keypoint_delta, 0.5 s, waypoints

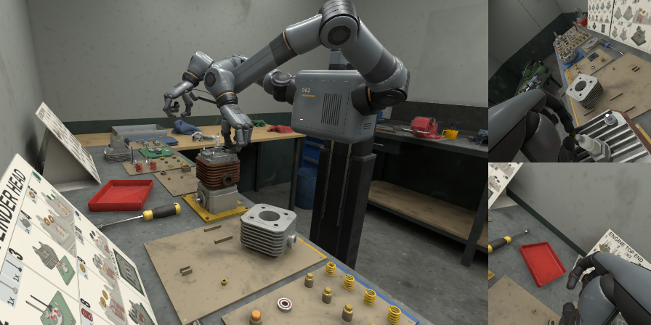R -237 143 987, 0 100 0, -83 0 -56, 9, tips 17 28 107, 26 64 109, 6 43 74, -13 40 67. L -21 200 753, 0 100 0, -65 0 76, 0, tips 16 -34 107, 25 -54 108, 6 -45 64, -14 -43 56. Base. Camera 379, 1 29 96, 100 -4 0

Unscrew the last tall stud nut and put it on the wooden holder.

R500500500t500499500i500500500m500500500r500500499 L497501494511499510486499491t500504500i500498500m500500500r500500500
